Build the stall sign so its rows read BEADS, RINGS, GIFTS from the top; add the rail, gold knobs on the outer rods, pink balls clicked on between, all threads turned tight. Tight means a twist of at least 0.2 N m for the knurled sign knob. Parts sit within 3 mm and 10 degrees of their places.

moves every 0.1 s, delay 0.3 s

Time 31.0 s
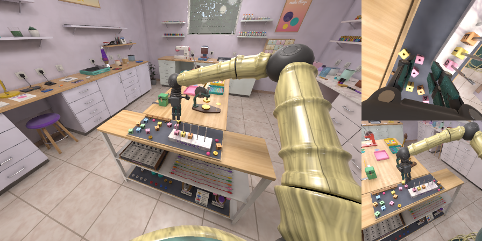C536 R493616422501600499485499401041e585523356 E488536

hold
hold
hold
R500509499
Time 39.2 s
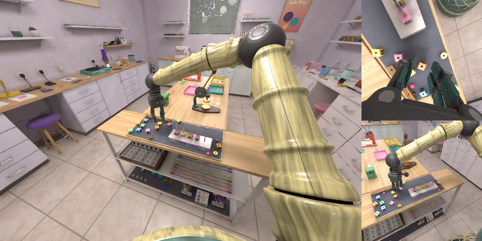C536 R462613412500600500411500454041e556510354 E488536

R500505500e501503502
hold
hold
R501511500
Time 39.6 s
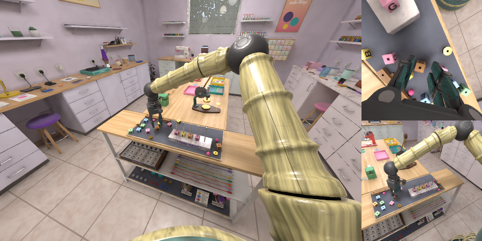C536 R459623414501600500408500461041e551515357 E488536

R501520500
R500524499
R500520500500499500500
R501513500
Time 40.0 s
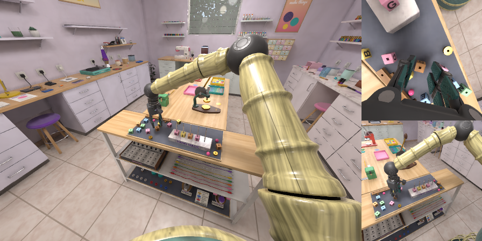C536 R459625414500600500408500461041e551516357 E488536

R500507500
R500503499
hold
hold
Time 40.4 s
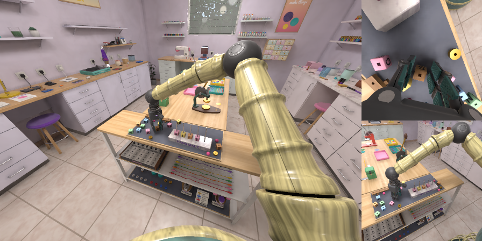C536 R459634414500600500408500460041e549519359 E488536

R500500500500500500460
hold
hold
hold
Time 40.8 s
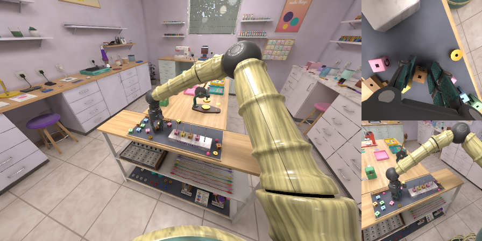C536 R459635414500600500408500460041e549520359 E488536

hold
hold
R501488500500499500500
R503475499500498500500e510491495
R508461496500496500500e518484491
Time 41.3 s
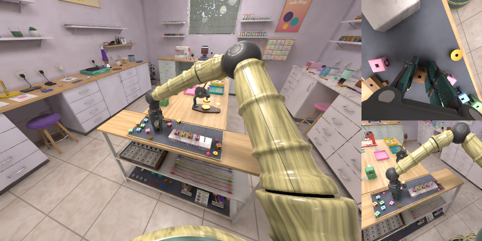C536 R459635414500600500408500460027e549520359 E488536

R514453494500494500500e523479487
R522452490499492500500e531477485
R530455487499490500500e538478483
R538462485500489500500e543481482
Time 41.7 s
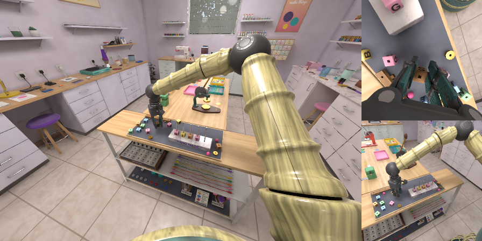C536 R461623413500600501410500456027e553515357 E488536

R542467482500489500500e547484481
R545473480499488499500e549488481
R547478480499488499500e550492480
R549484479499488499500e552497479
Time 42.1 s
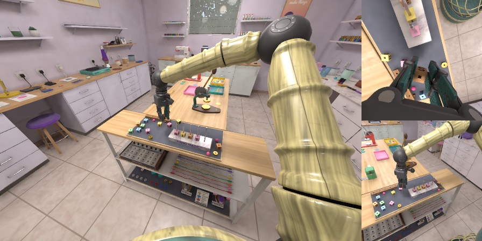C536 R475604407499600501418500443027e569506349 E488536

R551487479499487499500e553500478
R551490478499487500500e553503477
R552493478499487500500e554506475
R553496477499487499500e553511474
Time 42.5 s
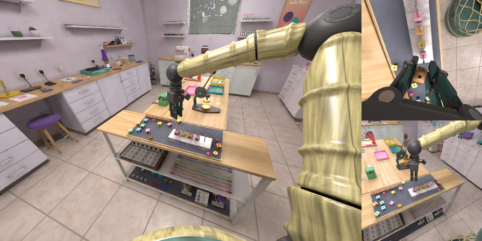C536 R496596398500600501429500429027e591502340 E488536

R553499477500487499500e552515474
R550502479500486499500e550518474
R546504481499486499500e545520476
R532506486499488499500
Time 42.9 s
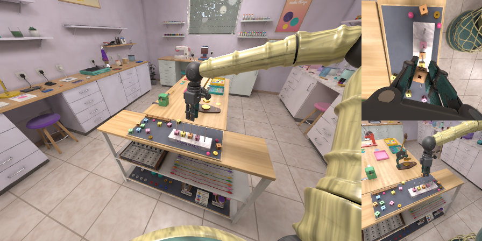C536 R518593388499600500444500417027e615505329 E488536

R518506492499492499500
R506506496500496499500
R501504499
R500503500
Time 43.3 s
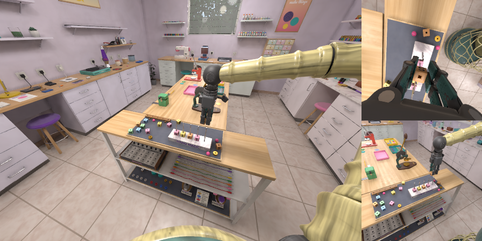C536 R534594381499600500461500408027e633512319 E488536

hold
hold
hold
R506504497500499500500
